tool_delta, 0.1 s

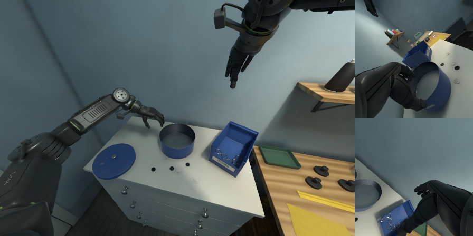R 158 112 347, 0 100 0, 23 0 97, 81, tips 13 -10 103, 18 89 104, 3 90 105, -11 90 102, -24 88 86. L -107 384 453, 26 97 3, -96 25 6, 56, tips 13 -5 105, 18 -74 105, 3 -74 105, -10 -74 102, -24 -75 91. Camera 542, 1 59 80, 100 -1 0

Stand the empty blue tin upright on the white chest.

R500500500 L499507481500500500501t500500500i500499500m500500500l500499500
